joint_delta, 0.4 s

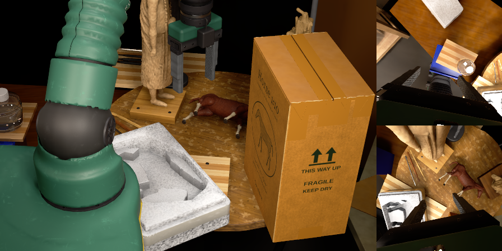R joints 24 36 -12 92 9 54 -67, 462 -455 168, -1 1 -100, 46 -89 -1, 79. L joints -8 25 5 92 -3 63 14, 509 104 254, 0 0 -100, 0 -100 0, 110. Torso joints 777. Base. Camera -692 -215 893, 80 -16 -58, -19 -98 1

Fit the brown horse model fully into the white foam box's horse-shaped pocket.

R576690546251483545348497 L500500500500500501500500 B500500500
